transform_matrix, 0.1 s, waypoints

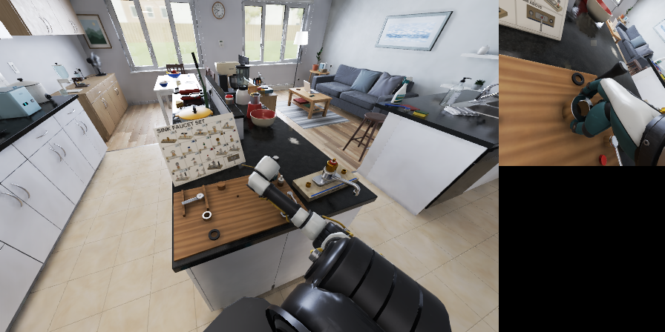R 431 -503 45, 0 0 -100, 57 -82 0, 49, tips 15 14 124, 24 79 125, 6 78 125, -10 40 62, -21 40 56. Base. Head -42 38. Camera 57 -63 624, 58 -52 -63, -67 -74 0
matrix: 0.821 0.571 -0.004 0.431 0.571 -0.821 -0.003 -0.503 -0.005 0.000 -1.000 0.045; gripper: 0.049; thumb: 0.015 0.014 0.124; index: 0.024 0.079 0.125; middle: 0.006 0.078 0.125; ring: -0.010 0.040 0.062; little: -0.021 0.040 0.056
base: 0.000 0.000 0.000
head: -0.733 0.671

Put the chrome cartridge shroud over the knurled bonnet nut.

matrix: 0.827 0.563 0.003 0.431 0.563 -0.827 -0.004 -0.503 0.000 0.005 -1.000 0.045; gripper: 0.035; thumb: 0.017 0.036 0.120; index: 0.023 0.067 0.124; middle: 0.006 0.067 0.122; ring: -0.010 0.040 0.059; little: -0.021 0.040 0.053
head: -0.727 0.673
